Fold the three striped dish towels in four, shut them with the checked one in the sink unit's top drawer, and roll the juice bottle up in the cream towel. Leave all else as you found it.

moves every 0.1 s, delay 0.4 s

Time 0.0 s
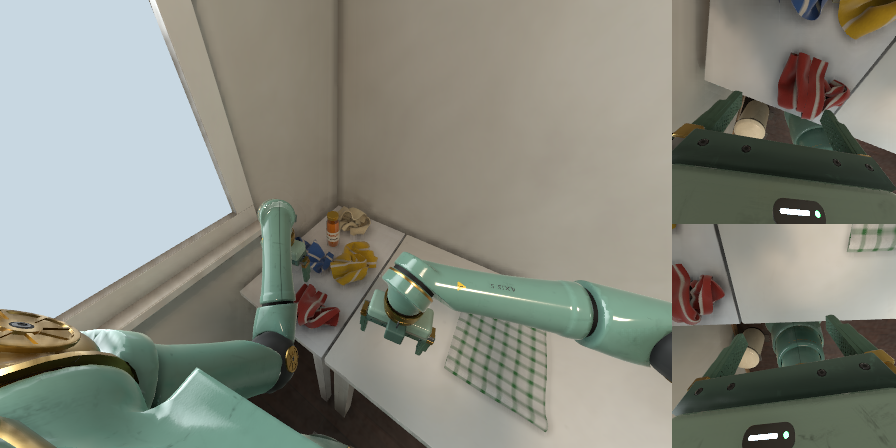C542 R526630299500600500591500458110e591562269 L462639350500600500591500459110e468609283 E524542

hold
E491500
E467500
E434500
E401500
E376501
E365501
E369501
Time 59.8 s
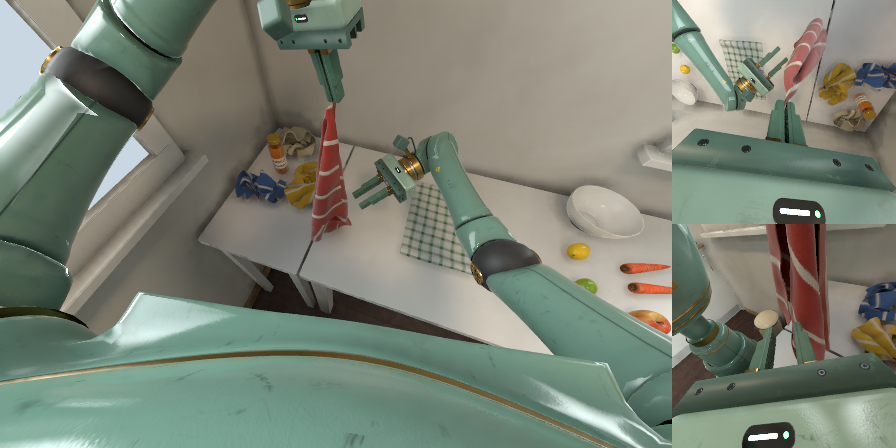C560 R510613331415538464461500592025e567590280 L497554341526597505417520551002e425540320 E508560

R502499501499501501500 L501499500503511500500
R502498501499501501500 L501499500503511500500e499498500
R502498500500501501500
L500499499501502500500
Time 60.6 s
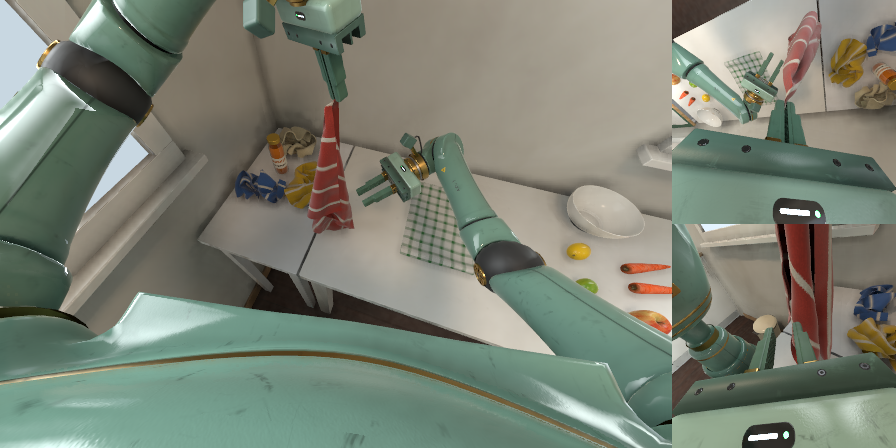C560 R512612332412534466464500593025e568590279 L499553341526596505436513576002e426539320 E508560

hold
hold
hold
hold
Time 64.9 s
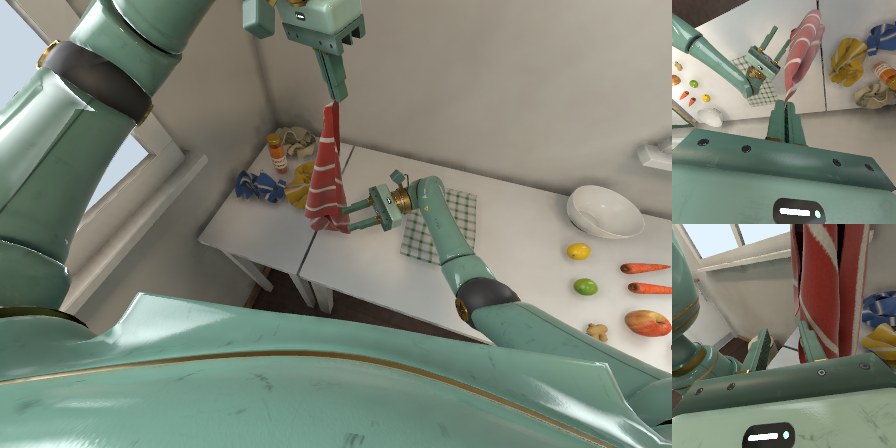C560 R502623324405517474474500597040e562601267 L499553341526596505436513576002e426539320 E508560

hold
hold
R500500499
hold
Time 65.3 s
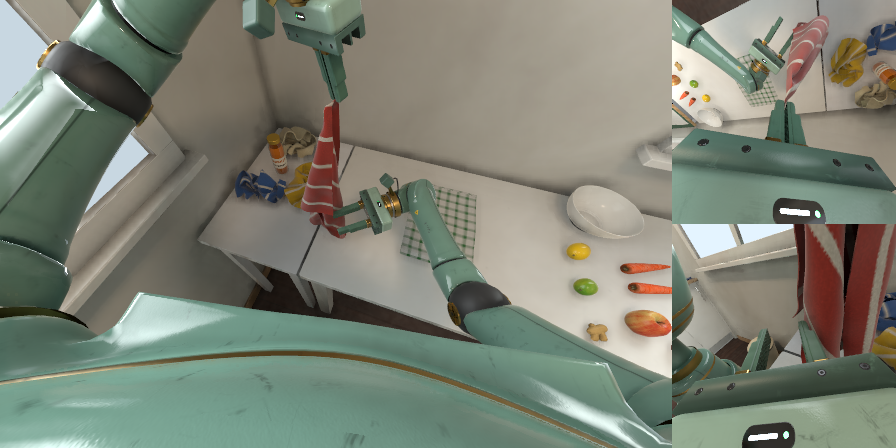C560 R497624322405517474474500597040e558602266 L499553341526596505436513576002e426539320 E508560

hold
R500499500 L501500496
L502500493
L502500491
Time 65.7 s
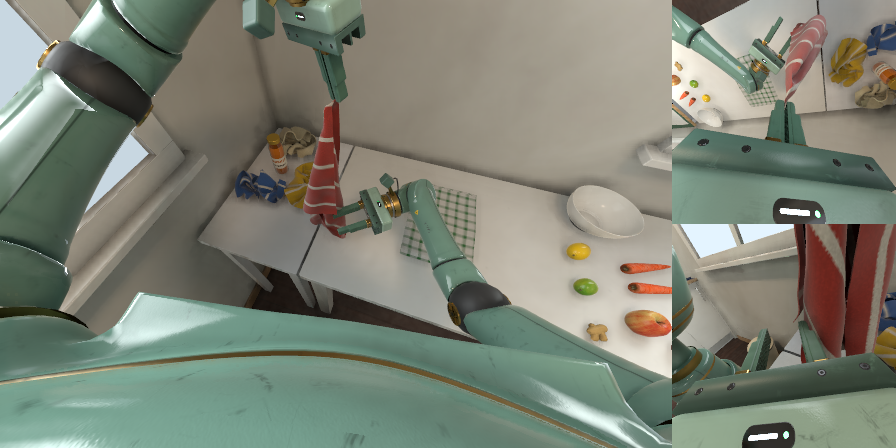C560 R496624322405517474474500597040e558602265 L499553341526596505436513576002e426539320 E508560

L502500490
L502500491
L502500491
L503500491
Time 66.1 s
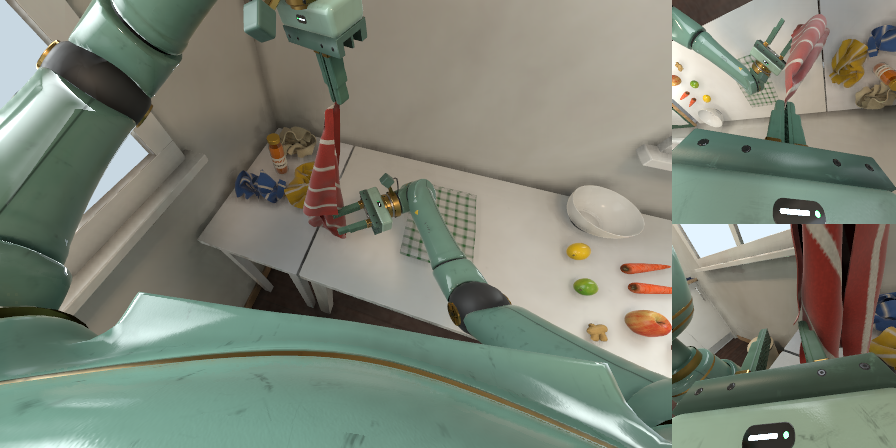C560 R496624322405517474474500597040e558602265 L499554339526596505436513576002e426539320 E508560

L503500491
L502500491
L502500491
L502500491
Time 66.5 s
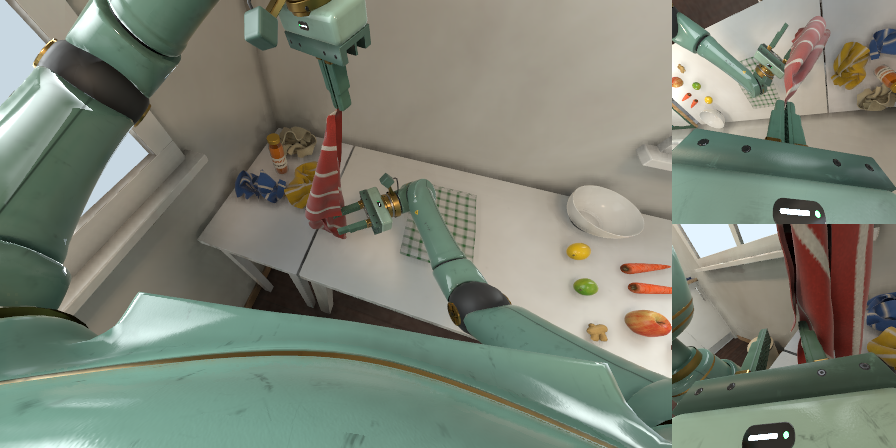C560 R496624322405517474474500597040e558602265 L500554335526596505436513576002e425539320 E508560

L502500491
hold
hold
hold
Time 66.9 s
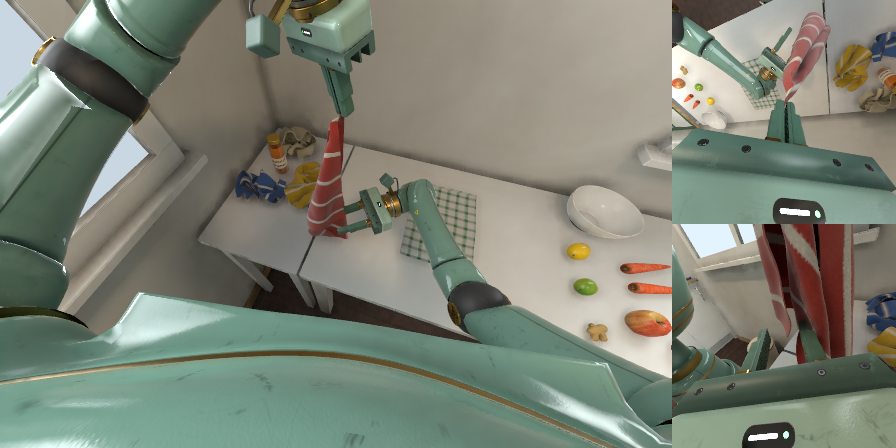C560 R496624322405517474474500597040e558602265 L501554332526596505436513576002e425538320 E508560

hold
hold
hold
hold
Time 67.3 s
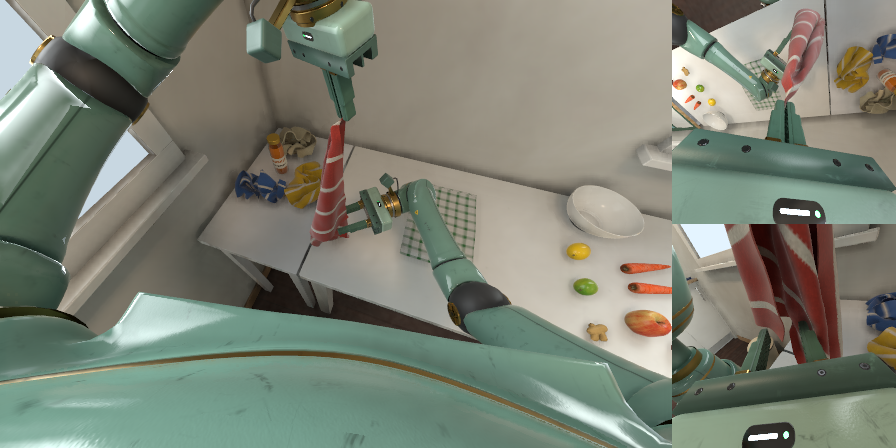C560 R496624322405517474474500597040e558602266 L501554330526596505436513576002e425538320 E508560

hold
hold
hold
hold
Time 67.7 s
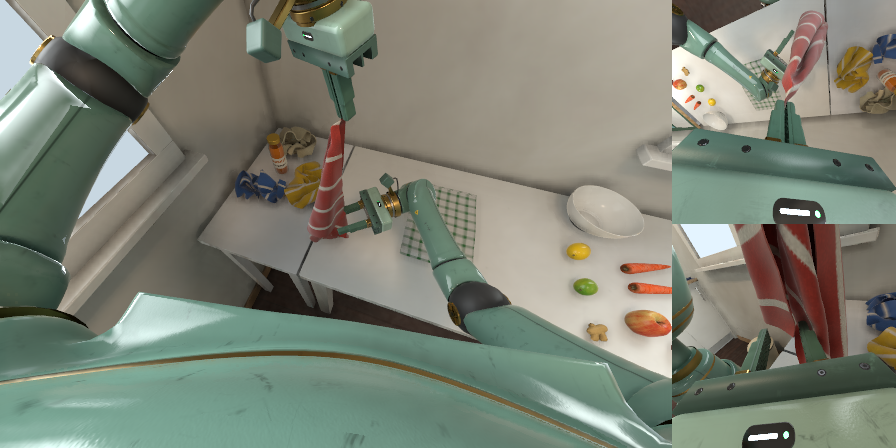C560 R496624322405517474474500597040e558602266 L501554330526596505436513576002e425538320 E508560

hold
hold
hold
hold
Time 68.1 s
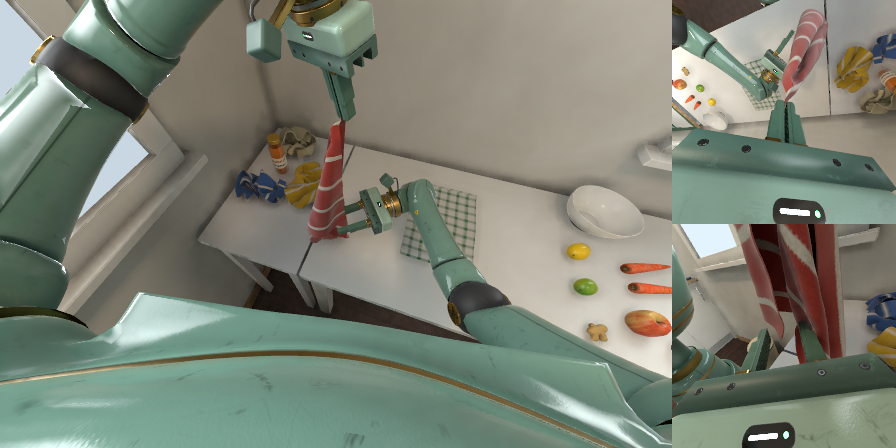C560 R496624322405517474474500597040e558602265 L501554330526596505436513576002e425538320 E508560

hold
hold
hold
hold
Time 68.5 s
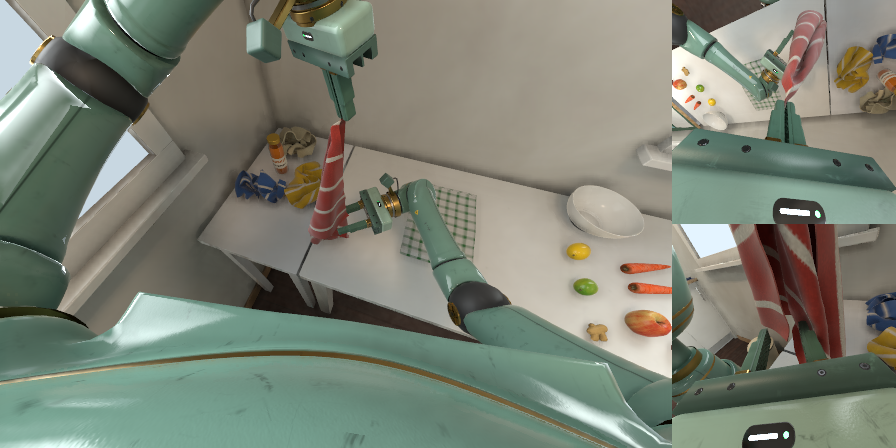C560 R496624322405517474474500597040e558602265 L501554330526596505436513576002e425538320 E508560

hold
hold
hold
hold
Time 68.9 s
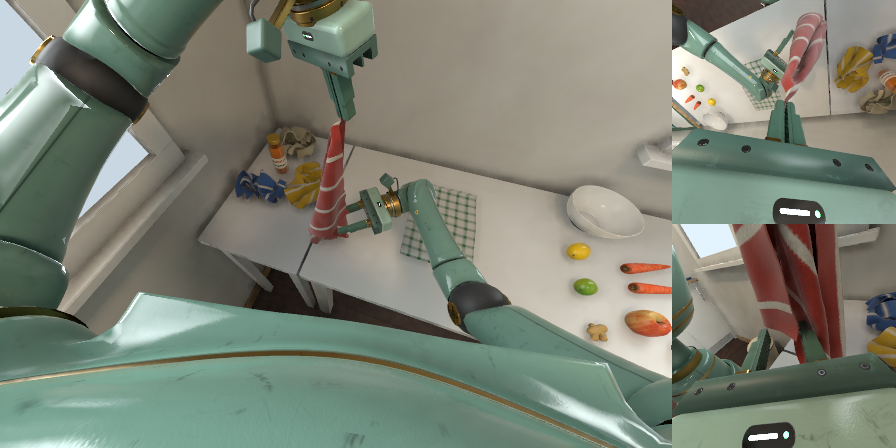C560 R496624322405517474474500597040e558602265 L501554330526596505436513576002e425538320 E508560

hold
hold
hold
hold
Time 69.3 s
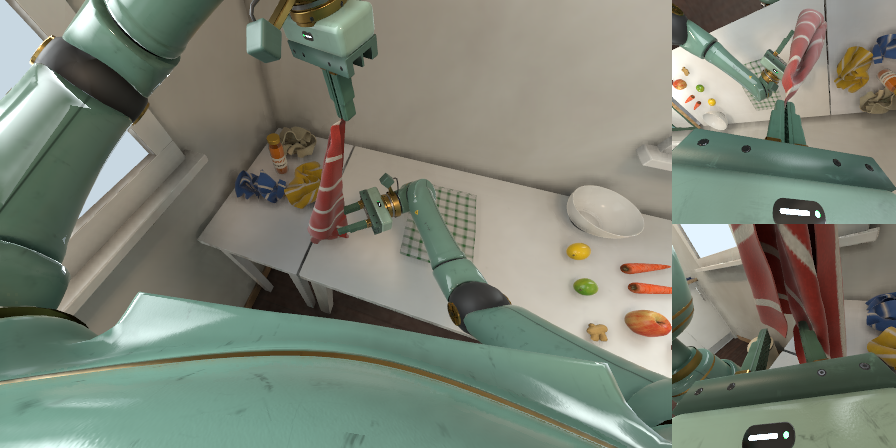C560 R496624322405517474474500597040e558602265 L501554330526596505436513576002e425538320 E508560

hold
hold
hold
hold
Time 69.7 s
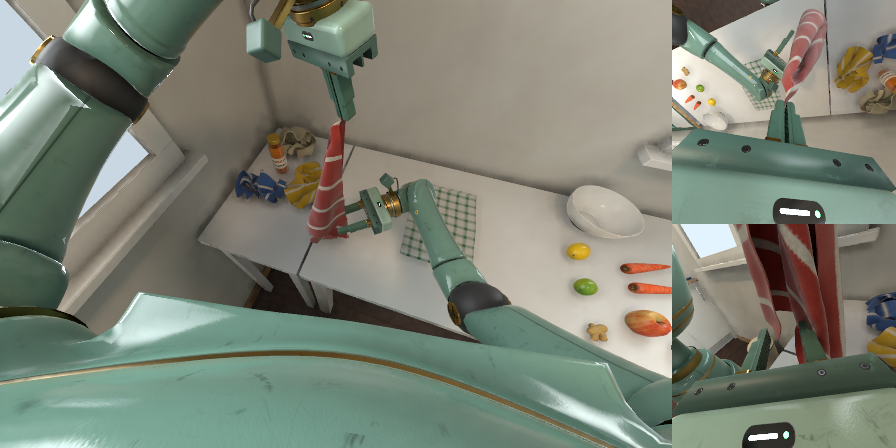C560 R496624322405517474474500597040e558602265 L501554330526596505436513576002e425538320 E508560

hold
hold
hold
hold
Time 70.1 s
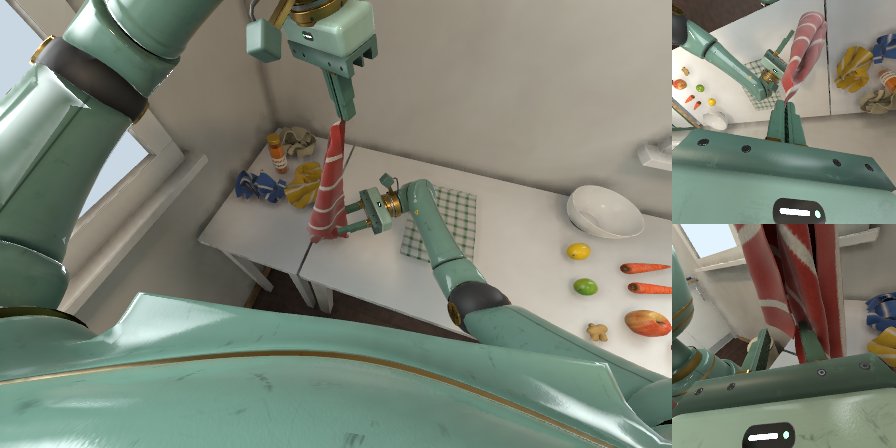C560 R496624322405517474474500597040e558602265 L501554330526596505436513576002e425538320 E508560

hold
hold
hold
hold
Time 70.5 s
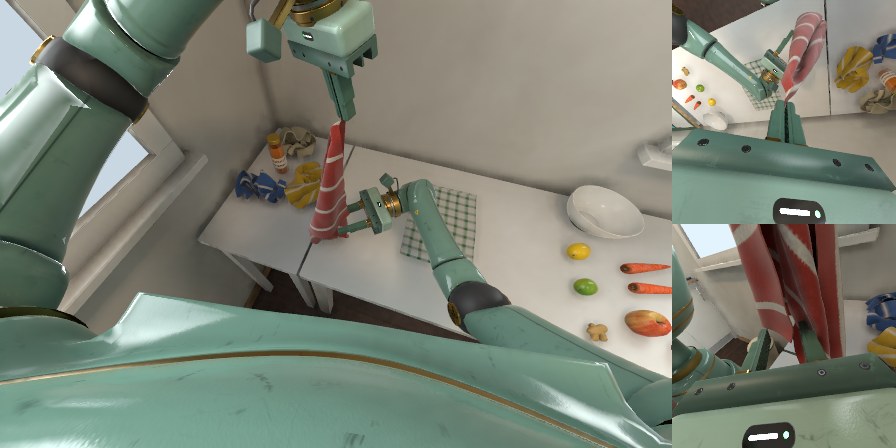C560 R496624322405517474474500597040e558602265 L501554330526596505436513576002e425538320 E508560

hold
hold
hold
hold
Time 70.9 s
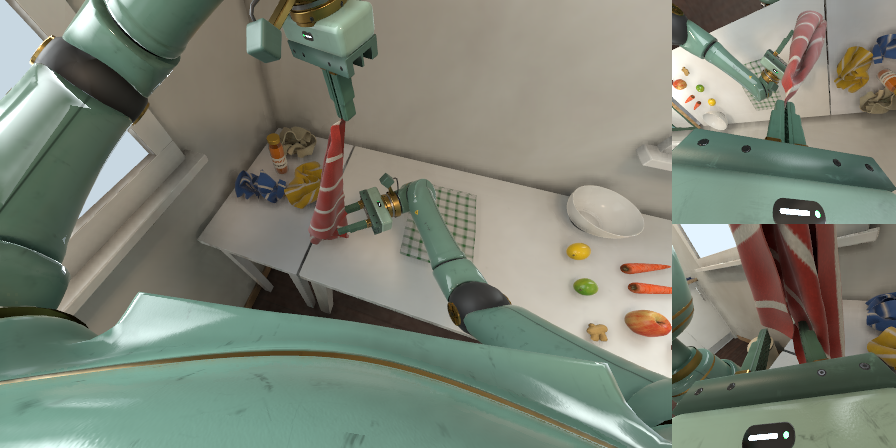C560 R496624322405517474474500597040e558602265 L501554330526596505436513576002e425538320 E508560

hold
hold
hold
hold
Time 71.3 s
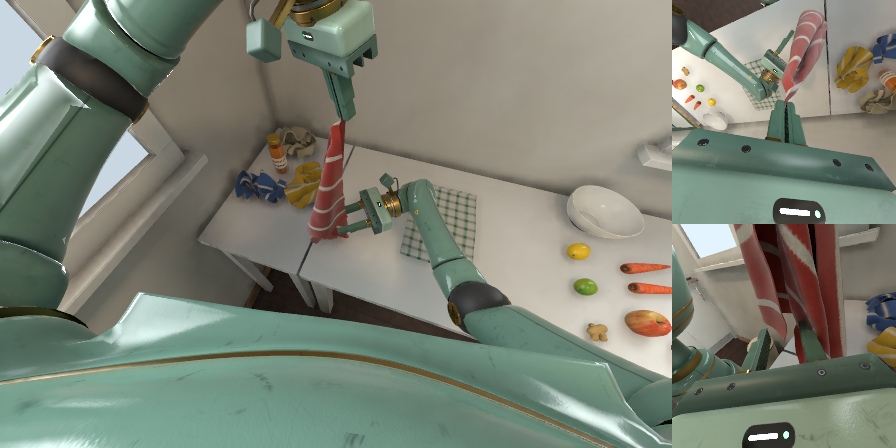C560 R496624322405517474474500597040e558602265 L501554330526596505436513576002e425538320 E508560

R500496499
R501491498
R501490498
R501490498
R501490498
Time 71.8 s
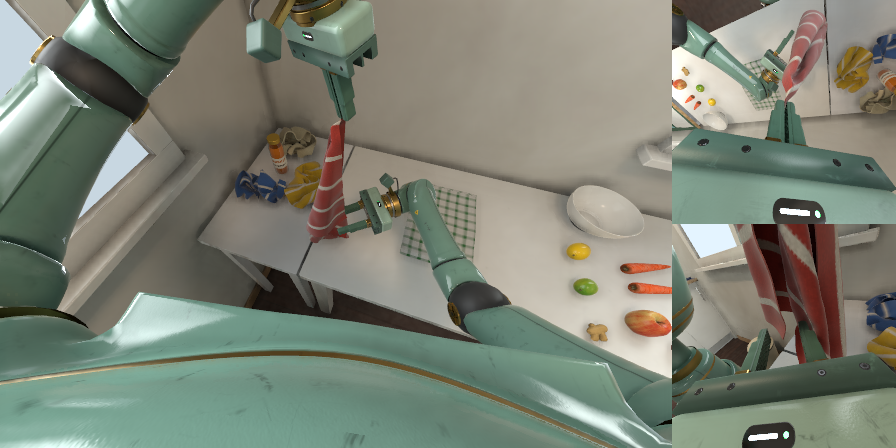C560 R496624322405517474474500597040e558602265 L501554330526596505436513576002e425538320 E508560

R501491498
R500494499
R500497499
hold
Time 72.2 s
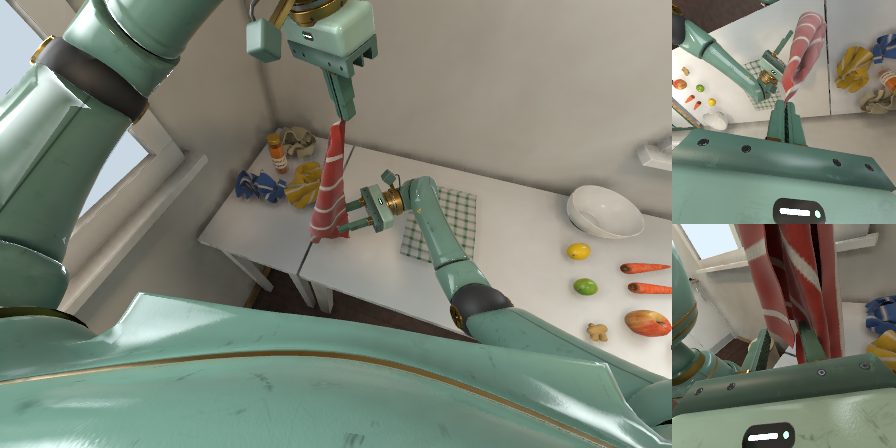C560 R497620322405518475474500597040e559603264 L501554330526596505436513576002e425538320 E508560

R500500499500500500460
R500500500
hold
hold
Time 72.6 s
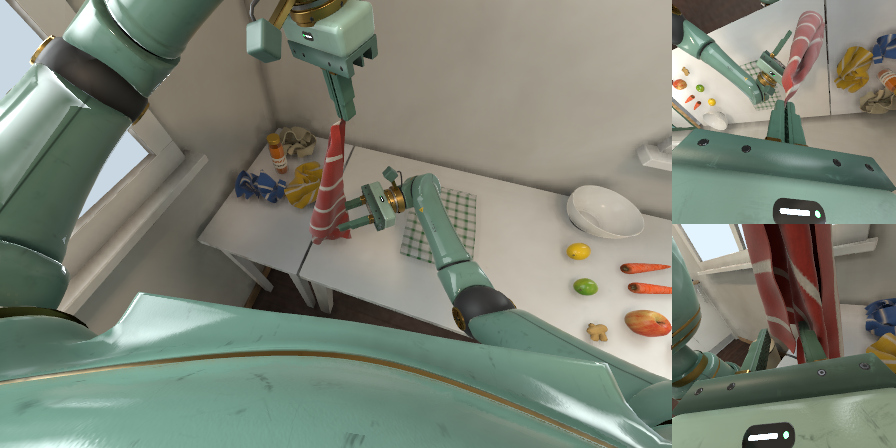C560 R497618321405517475474500597040e560603264 L501554330526596505436513576002e425538320 E508560

hold
hold
hold
hold
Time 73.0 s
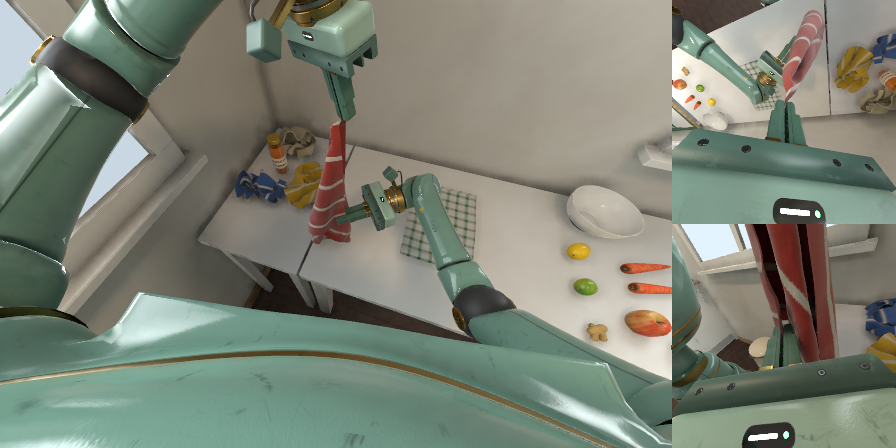C560 R497618321405517475474500597002e560603264 L501554330526596505436513576002e425538320 E508560

hold
hold
hold
hold
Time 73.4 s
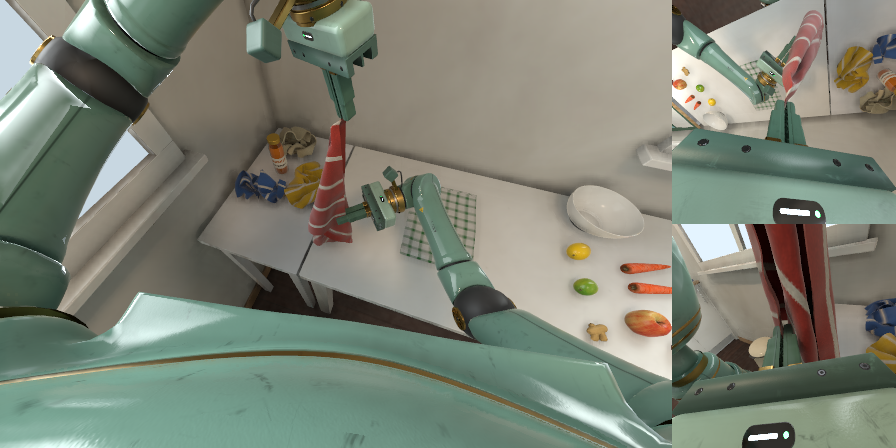C560 R497618321405517475474500597002e560603264 L501554330526596505436513576002e425538320 E508560

hold
hold
hold
hold
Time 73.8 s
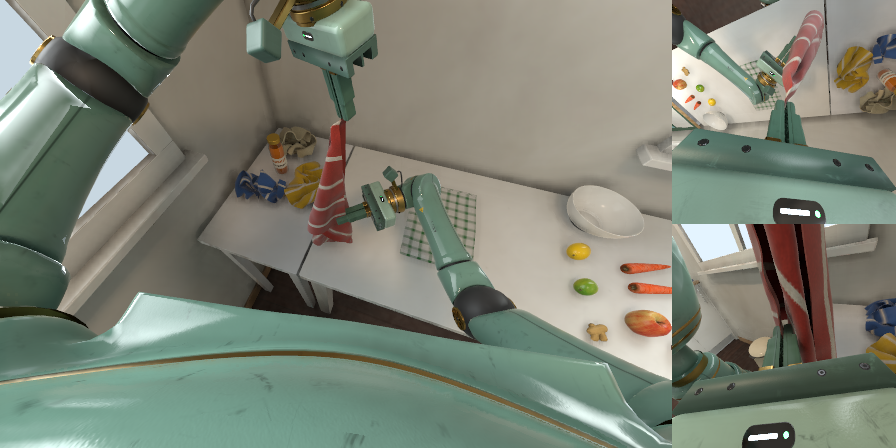C560 R497618321405517475474500597002e560603264 L501554330526596505436513576002e425538320 E508560

hold
hold
hold
hold
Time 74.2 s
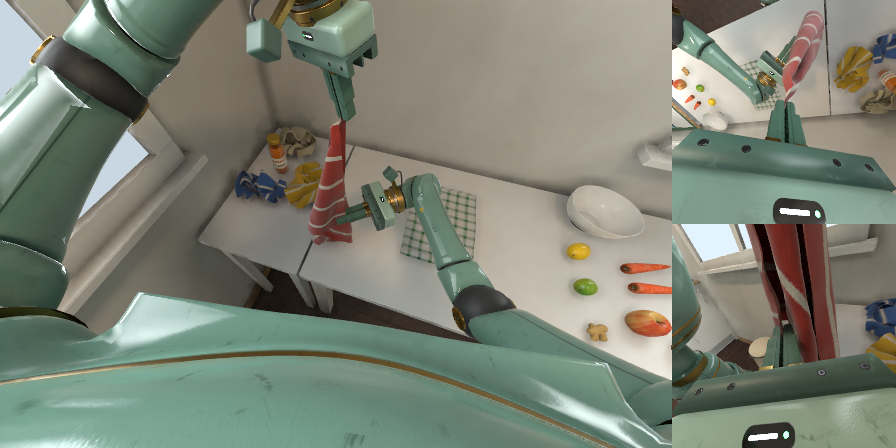C560 R497618321405517475474500597002e560603264 L501554330526596505436513576002e425538320 E508560

hold
hold
hold
hold
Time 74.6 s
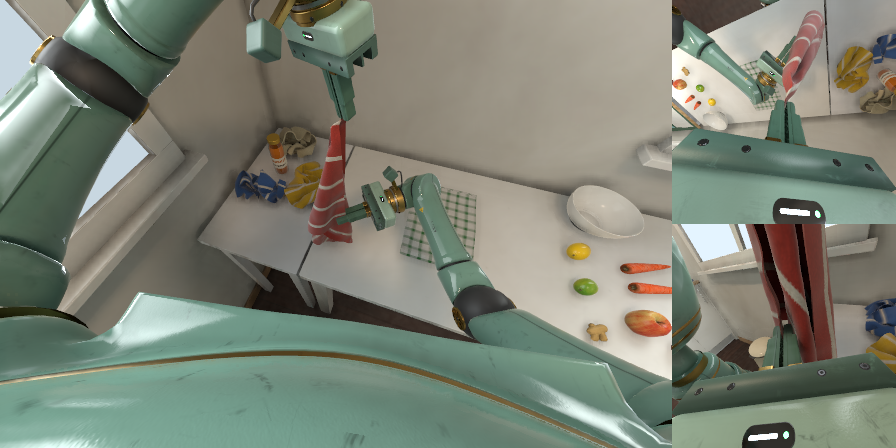C560 R497618321405517475474500597002e560603264 L501554330526596505436513576002e425538320 E508560

hold
R504494498500502496500e502504494 L497500499498493500500
R507488497500504492500 L494501498496486500500
R508485496500505490500 L492501497495484500500
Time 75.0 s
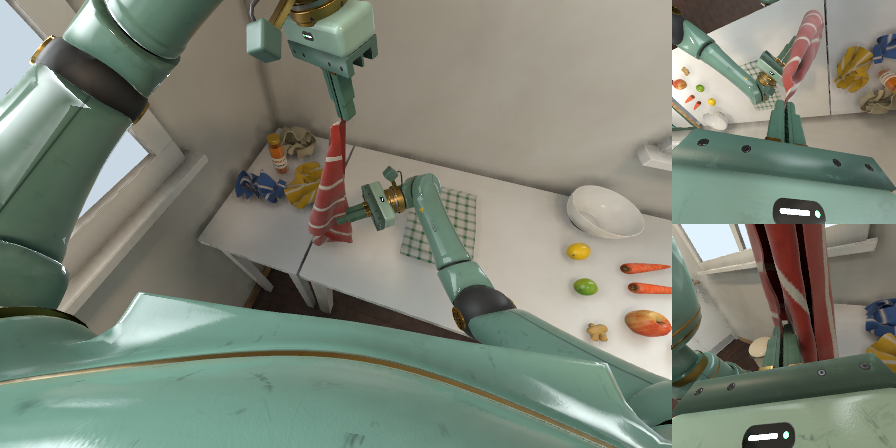C560 R497618321405517475474500597002e560603264 L501554330526596505436513576002e425538320 E508560

R508485495500505490500 L491502498495483500500
R508486495501504491500 L491502498495483500500
R508486496500504491500 L491502499495483500500
R509486496500505491500 L492501498495484499500e492500498
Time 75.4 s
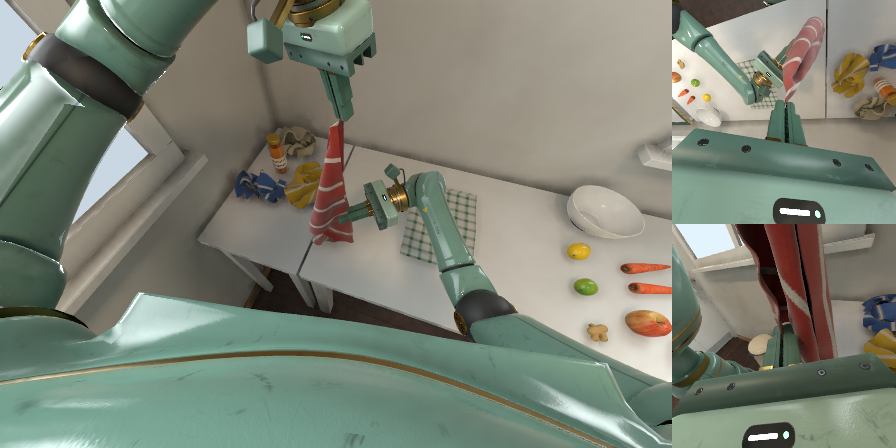C560 R499615321405523478477501597002e562604261 L500554330525597505429515569002e424537320 E508560

R509485496500505490500 L492501498496484499500e492500498
R508485496500504490500 L492502498496483500500
R509485496500504491500 L492501499495483500500
R509485496501505491500 L492502498495483500500
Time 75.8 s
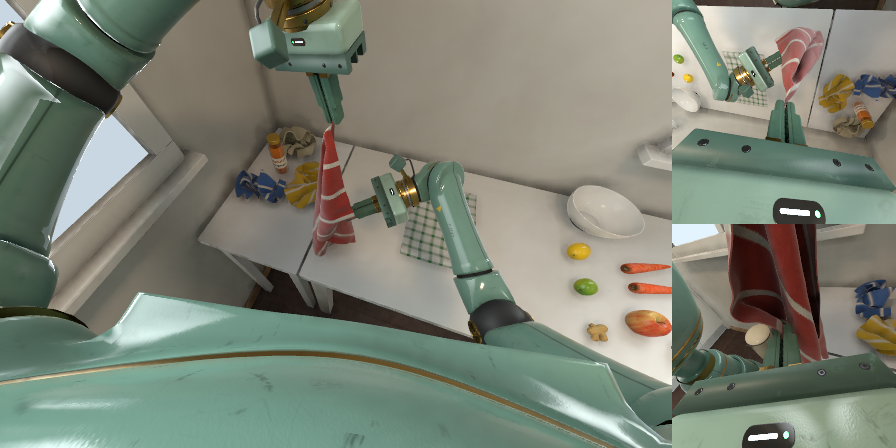C560 R502609319408537484485504599002e568605258 L496555329525597504414520547002e419534319 E508560

R509485496501505490500e513492504 L492502498495483500500
R509485496500504490500 L491501498495483500500
R510485496500504490500 L491501498495483499500
R510486496500505490500 L492502498495483499500
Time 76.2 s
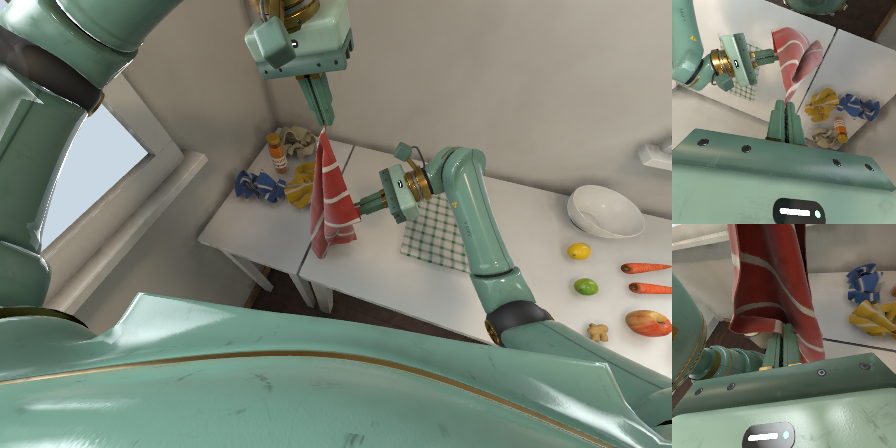C560 R506603317414550491493505600002e575603259 L493556329525597504406523523002e415533318 E508560

R510485496500505491500 L492502499496484500500
R510485496500505491500 L492501498495484500500
R510485495501504490500 L492502498495483500500
R510485496501504490500 L492502498495483500500
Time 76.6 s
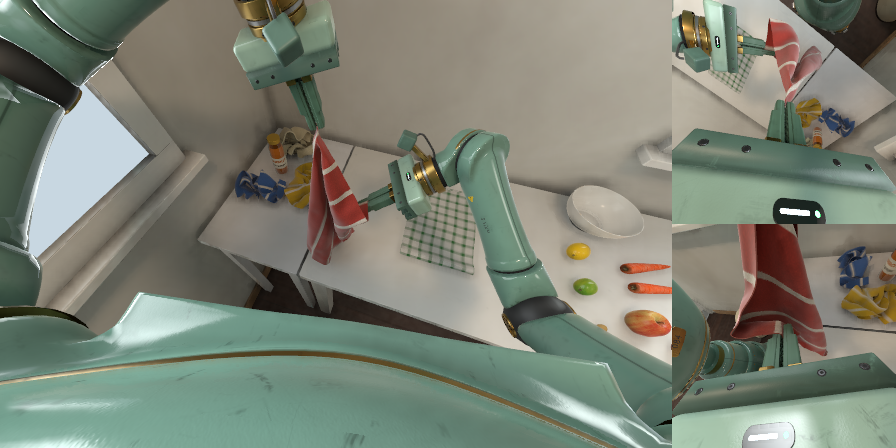C560 R510597316422562497501505600002e581600262 L489557328525597503403525496002e410532316 E508560

R510484496500505491500e513481515 L491502498496484500500
R510484496500505491500 L492501498496483499500
R510484495500505490500 L492501499495483499500
R510484496500505490500 L492501498495484500500
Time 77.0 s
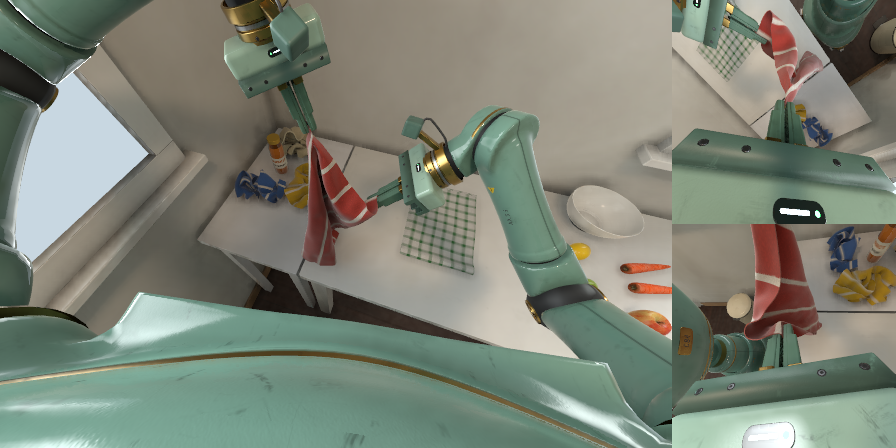C560 R514591314432573503509504600002e589593266 L486558327525597502407524471002e406530314 E508560

R510484496500505490500 L492502498495483500500
R510484496500504490500 L492502498495483500500
R510484495500504490500 L492502498495483499500
R511484495500505490500 L491501499495483499500
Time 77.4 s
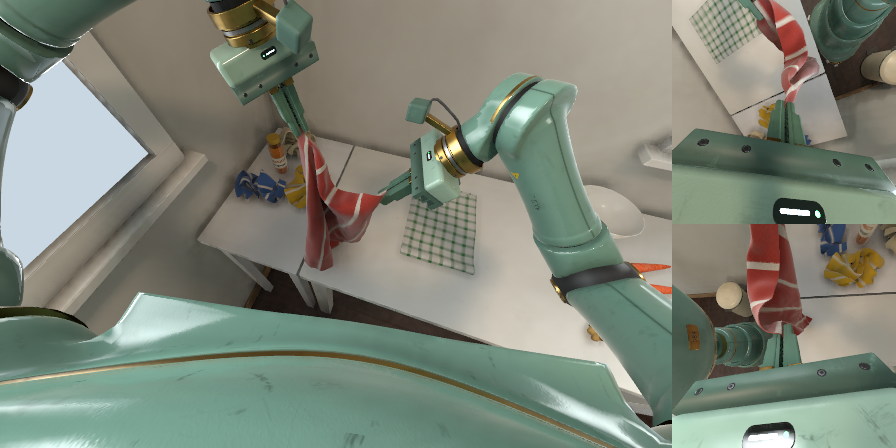C560 R518584312443582508517502599002e595583273 L483559327525597502418522447002e401528312 E508560

R511484496501505491500 L492501498495484500500
R510483496501505491500 L492501498496484500500
R510483495500505490500e502466511 L492502498496483500500
R510483495500505490500 L491502499495483500500
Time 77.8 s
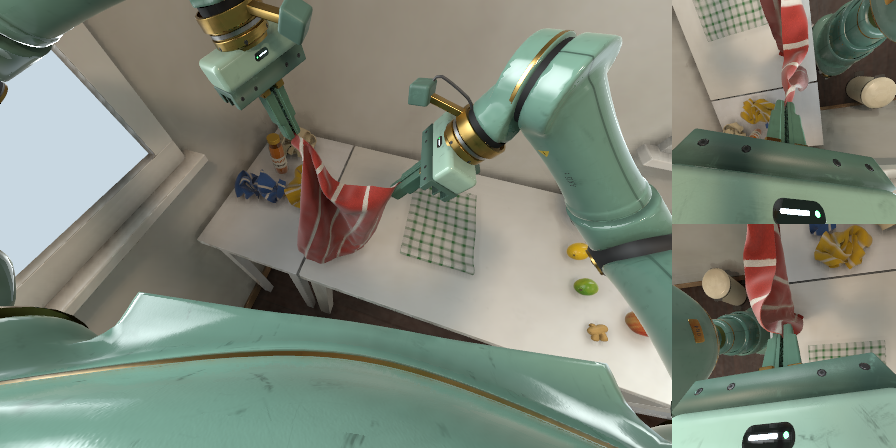C560 R523578310457589512523498597002e601570279 L479560326525597501434518427002e398527310 E508560

R509485495500504491500 L492501498495485499500
R507490497500503494500 L496501499497490499500
L499500499
hold
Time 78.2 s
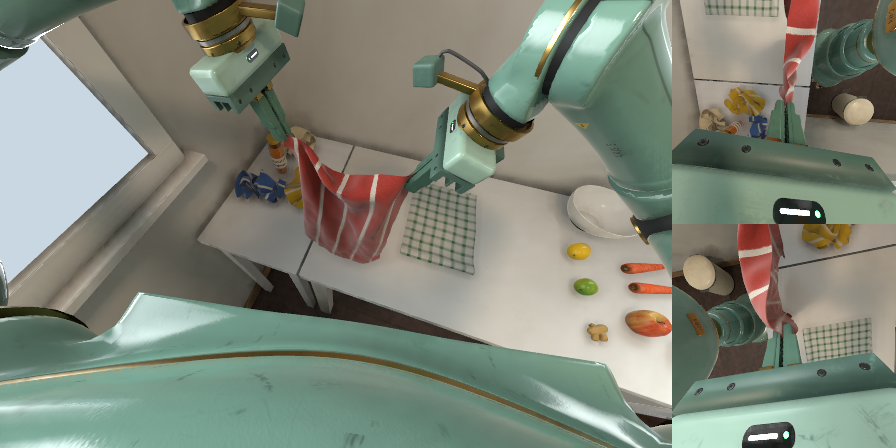C560 R527571308471594515530494595002e604555284 L475561326525597501455513412002e394525307 E508560

hold
hold
hold
hold
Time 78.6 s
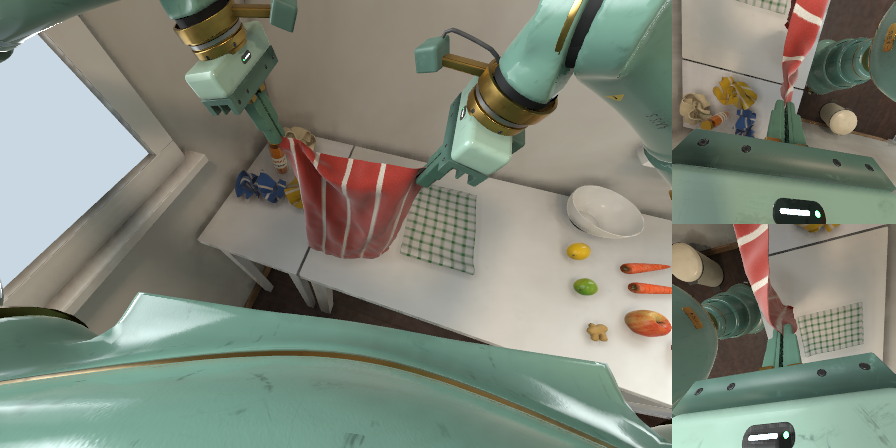C560 R530567307480597517534491594002e605546285 L474562326526596500469509405002e392525306 E508560

hold
hold
hold
hold
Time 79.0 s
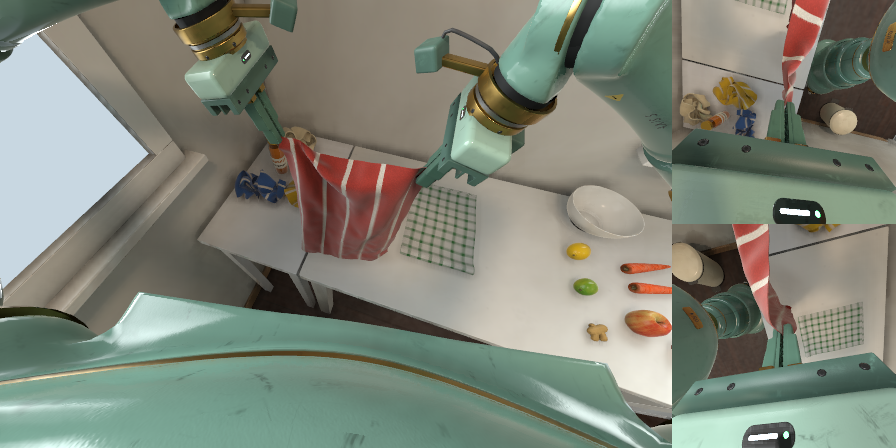C560 R530567307480597516534491594002e605546285 L473562325526597500469509405002e392525306 E508560

hold
hold
hold
hold
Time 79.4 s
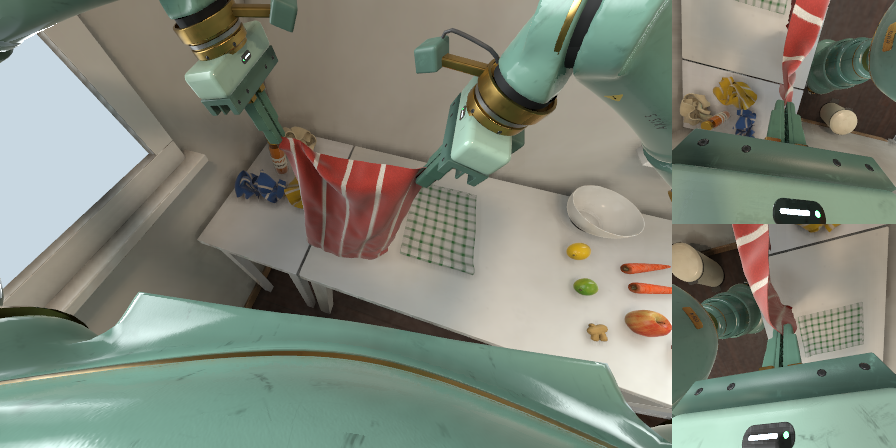C560 R530567307480597516534491594002e605546285 L473562325526597500468509406002e392525306 E508560

hold
hold
hold
hold
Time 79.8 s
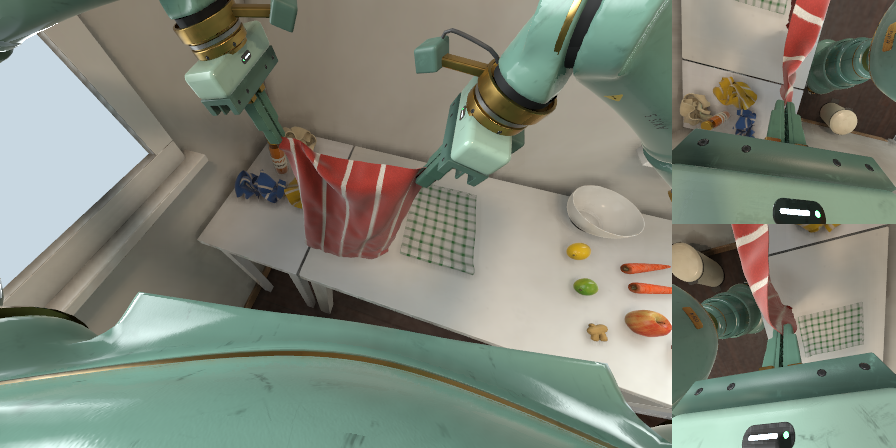C560 R530567307480597516534491594002e605546285 L473562325526597500468509406002e392525306 E508560

hold
hold
hold
hold
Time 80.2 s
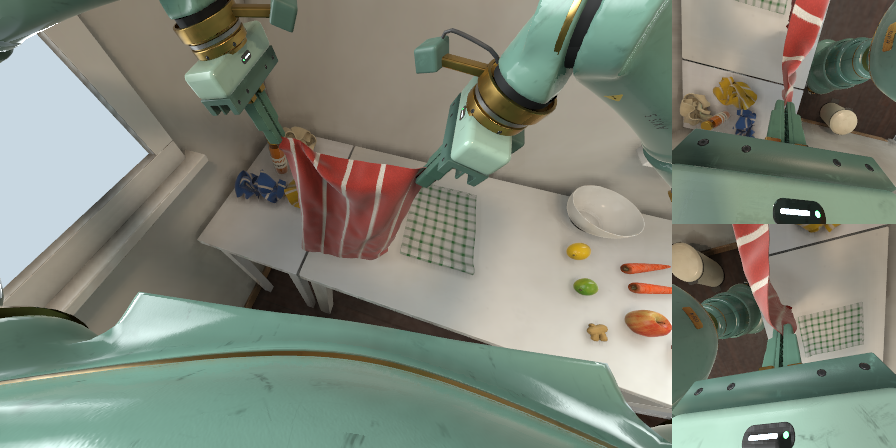C560 R530567307480597516534491594002e605546285 L474562325526597500468509406002e392525306 E508560

hold
hold
hold
hold
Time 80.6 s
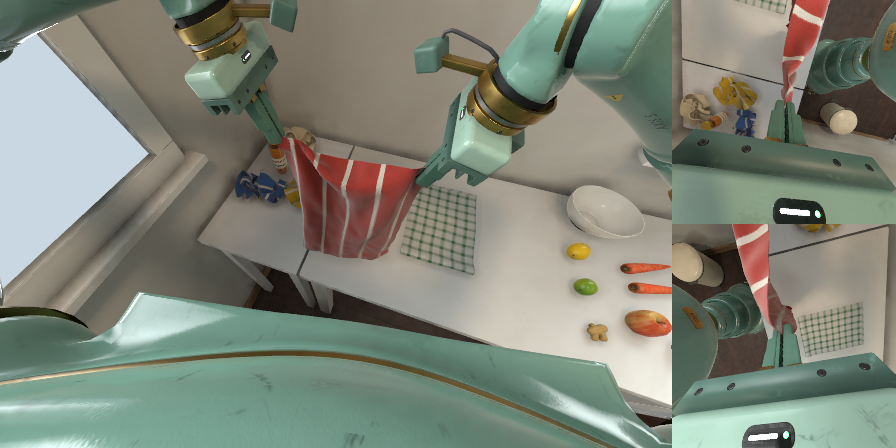C560 R530567307480597516534491594002e605546285 L474562325526597500468509406002e392525306 E508560

hold
hold
R501504491501500498500 L496504494502500501500
R502509484502500497500 L492509488504499502500
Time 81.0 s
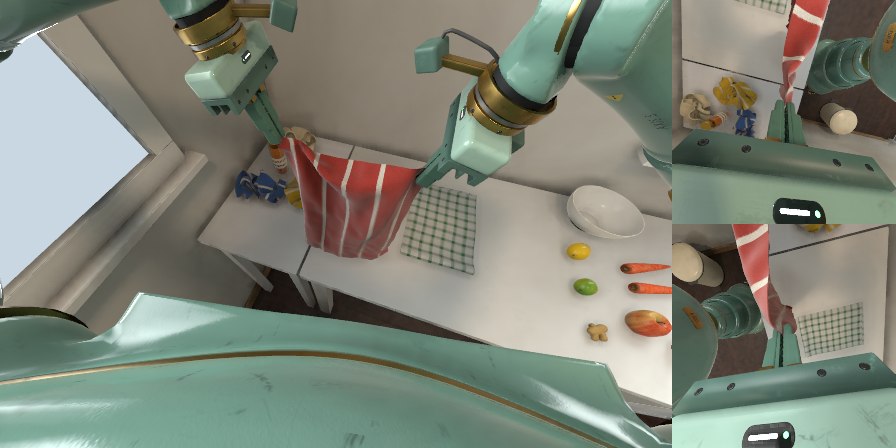C560 R530567307480597516534491594002e605546285 L473562325526597500468509406002e392525306 E508560

R502511481502501496500 L490511484505499502500
R502511481502501496500 L490511484504499502500
R503510485502500496500 L491512488504500502500
R504511490502500496500 L494512493503500502500
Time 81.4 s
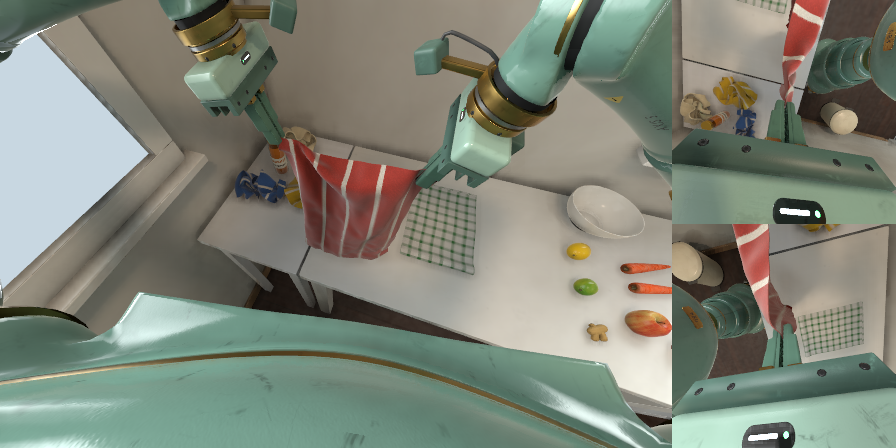C560 R530567307480597517534491594002e605546285 L473562325526597501468509406002e391525305 E508560

R504512497500500497500 L498513499501500502500
R504513504498500500500e501516495 L501514505498500502500
R505514510496500501500e503522493 L503514512497500501500
R506515514496500501500 L504514515497500501500
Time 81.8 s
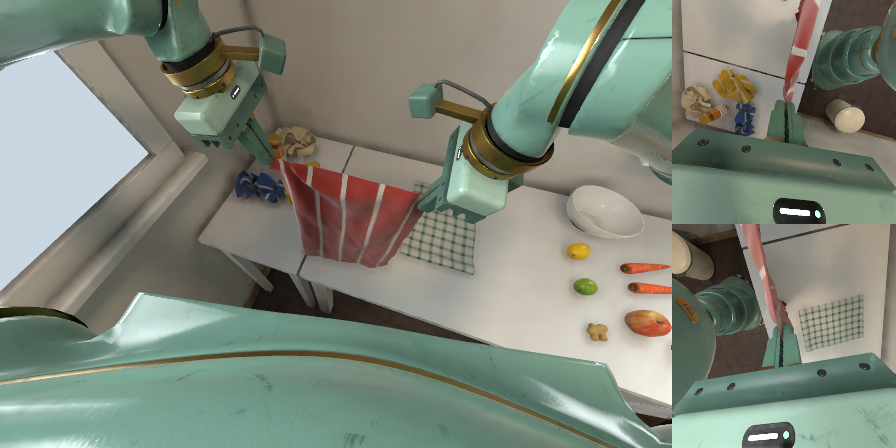C560 R531573298487597521534485593002e606545284 L469567319523597509469516406002e386527302 E508560

R506514516497500501500 L505513517497500501500
R507513517497500501500 L505513518497500502500
R508512519498500501500 L506512520498500501500
R508512521499500501500 L507512522498500501500
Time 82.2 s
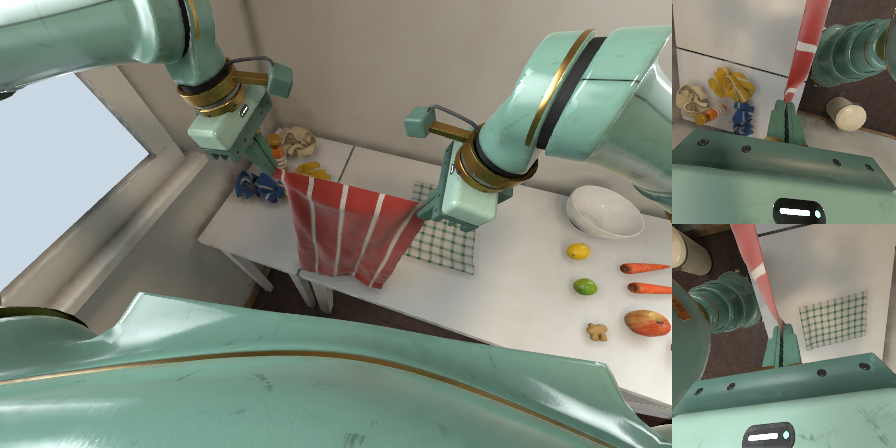C560 R533578299488598518533487593002e607551283 L469574321521598507469513406002e387530303 E508560

R508511523499500501500e497517496 L507511523
R509511524 L507512524499500501500
R509512524499500500500 L508511524
R509511524499500500500 L508511524499500500500
